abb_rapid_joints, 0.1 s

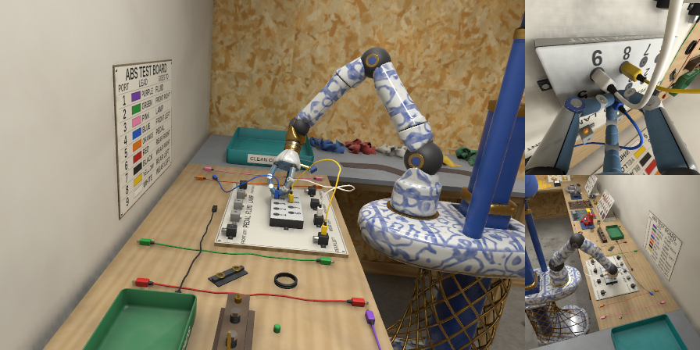R joints 42 32 18 113 39 48 -117, 488 -49 62, 21 58 -79, 41 68 61, 6, tips 0 -6 144, 11 5 146, -13 6 146. Torso joints 520. Base. Camera 524 1164 516, 2 -95 -31, -100 -5 8
MoveAbsJ [42.1,32.2,18.1,113.1,39.3,48.1,-117.5], vmax, fine, tool0;
g_MoveTo 5.5;
Set_thumb [0.0,-5.8,143.6];
Set_index [11.0,4.9,145.6];
Set_middle [-13.2,5.9,145.7];
Set_torso [520.4];
Set_base [0.0,0.0,0.0];

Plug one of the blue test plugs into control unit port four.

MoveAbsJ [41.8,33.5,18.1,113.1,39.4,46.9,-117.9], vmax, fine, tool0;
g_MoveTo 13.1;
Set_thumb [-1.0,0.9,139.7];
Set_index [-21.0,-7.1,121.5];
Set_middle [19.5,-5.5,121.7];
Set_base [0.0,0.1,0.0];
